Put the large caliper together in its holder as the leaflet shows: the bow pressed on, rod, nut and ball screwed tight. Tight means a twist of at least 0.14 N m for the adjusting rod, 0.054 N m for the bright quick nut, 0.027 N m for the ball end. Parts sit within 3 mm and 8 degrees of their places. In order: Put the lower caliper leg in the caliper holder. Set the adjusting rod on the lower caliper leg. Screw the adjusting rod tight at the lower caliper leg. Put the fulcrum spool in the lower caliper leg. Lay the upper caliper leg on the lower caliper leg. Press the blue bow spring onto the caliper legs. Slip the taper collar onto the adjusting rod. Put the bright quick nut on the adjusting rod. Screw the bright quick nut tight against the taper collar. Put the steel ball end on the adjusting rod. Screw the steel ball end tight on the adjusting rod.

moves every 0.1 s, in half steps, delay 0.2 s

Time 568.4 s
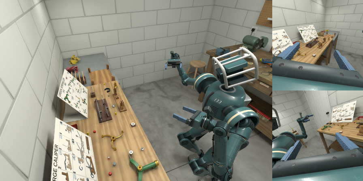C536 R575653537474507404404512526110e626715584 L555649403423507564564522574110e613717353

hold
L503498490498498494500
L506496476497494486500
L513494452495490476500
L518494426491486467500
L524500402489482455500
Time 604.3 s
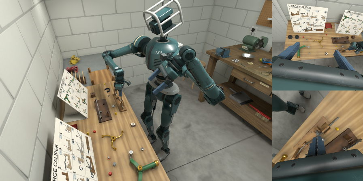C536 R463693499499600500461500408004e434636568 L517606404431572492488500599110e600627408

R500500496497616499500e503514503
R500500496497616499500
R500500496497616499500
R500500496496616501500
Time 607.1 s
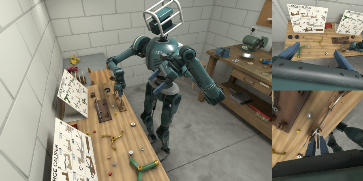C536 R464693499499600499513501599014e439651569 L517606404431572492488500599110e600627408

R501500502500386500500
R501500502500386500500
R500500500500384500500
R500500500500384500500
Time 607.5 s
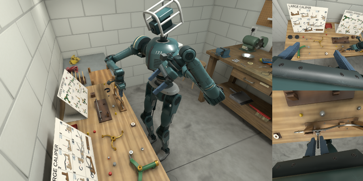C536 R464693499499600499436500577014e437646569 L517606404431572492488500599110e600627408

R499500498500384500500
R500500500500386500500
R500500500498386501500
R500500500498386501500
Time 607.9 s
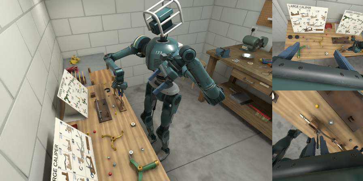C536 R464693499500600499400500505014e435641568 L517606403431572492488500599110e600627408

R500500500501384502500
R498500501501384502500
R500500500500384500500
R500498500500384500500
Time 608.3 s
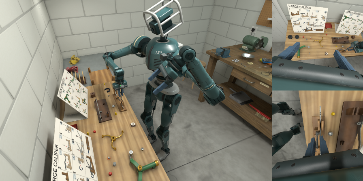C536 R464693499499600499428499431014e434638568 L517606403431572492488500599110e600627408

R500500500501386502500
R500500500501386502500
R500500500500388500500
R500498500500400500500
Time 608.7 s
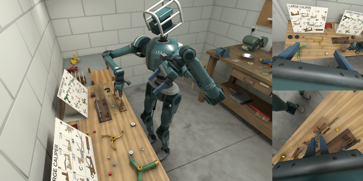C536 R464693499499600499512499401014e433634568 L517606403431572492488500599110e600627408

R500500500500424500486
R500500500500484500500
R500500500500542500500e500500500
R500500500500586500500
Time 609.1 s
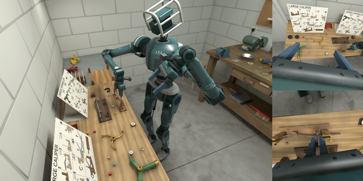C536 R464693499499600499544499410005e433632568 L517606404431572492488500599110e600627408

R500500500499606498500
R501500497499614498500
R501500497499616498500
R501500497497616499500
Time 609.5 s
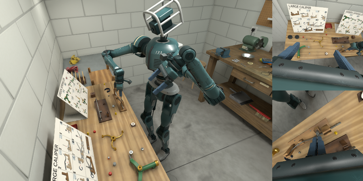C536 R463693499499600500472500404004e433634568 L517606404431572492488500599110e600627408

R501500497497616499500
R501500497497616499500
R500500496497616499500
R500500496498616501500
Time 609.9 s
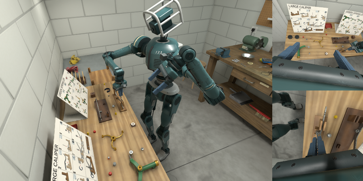C536 R464693499499600500415500447004e434638568 L517606404431572492488500599110e600627408

R500500496498616501500
R500500496498616501500e505516502
R499500496496616501500
R499500496496616501500
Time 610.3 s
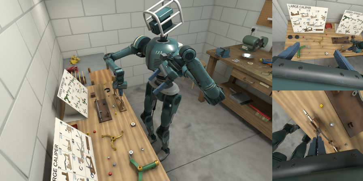C536 R464693499500600500404499527004e436642568 L517606404431572492488500599110e600627408

R499500496498616501500
R499500496498616501500
R499500496498616501500
R497500497498616501500
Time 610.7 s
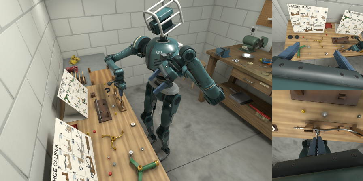C536 R464693499500600500455500589004e438647569 L517606404431572492488500599110e600627408

R497500497498616501500
R497500497498616501500
R497500499498614501500
R497500499498600501500
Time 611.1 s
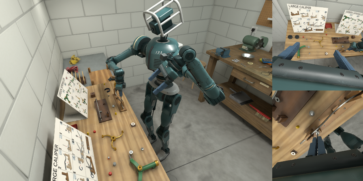C536 R464693499500600500534500594004e440652569 L517606403431572492488500599110e600627408

R497500499498580501500
R497500499500548500500
hold
hold
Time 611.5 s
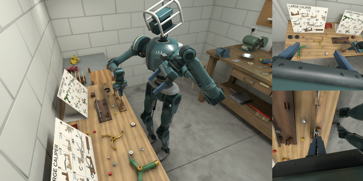C536 R464693499500600500580500560004e443657569 L517606404431572492488500599110e600627408

hold
R500500500499470503514
R500500500499436503510
R500500500498408501500
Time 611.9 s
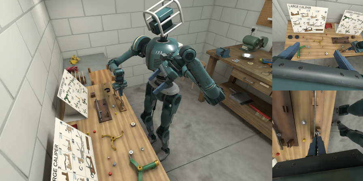C536 R464693499500600499577501564009e442656569 L517606404431572492488500599110e600627408

R500500500500394500500
R500500500501386502500
R500500500501384502500
R500500500500386500500
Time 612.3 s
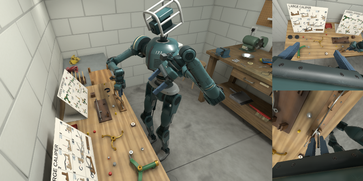C536 R464693499499600499515501599014e440651569 L517606404431572492488500599110e600627408

R500500500500386500500
R500500500500386500500
R500500500500384500500
R500500500500384500500e488470498
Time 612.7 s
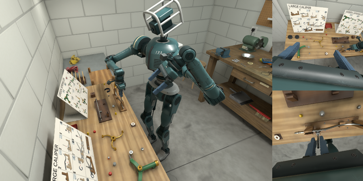C536 R464693499499600499438500579014e437646569 L517606403431572492488500599110e600627408

R500500500500384500500
R500500500500386500500
R500500500500386500500
R498498501500384500500
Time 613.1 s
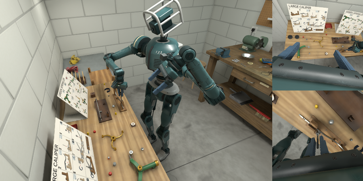C536 R464693499500600499400500508014e435641568 L517606403431572492488500599110e600627408

R498500501501384502500
R500500500499386503500
R502500499500386500500
R500500500500384500500
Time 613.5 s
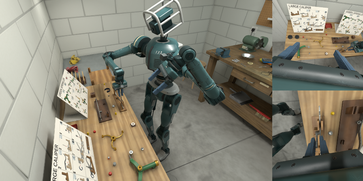C536 R464693499499600499426498432014e434637568 L517606403431572492488500599110e600627408

R500500500500386500500
R500500500500386500500
R500500500501388502500
R500500500501400502500
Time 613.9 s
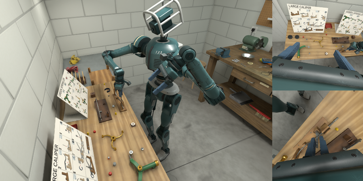C536 R464693499499600499499499400014e433634568 L517606403431572492488500599110e600627408

R500500500500424500486
R500500500500482500500
R498500501500542500500
R500500500499586498500
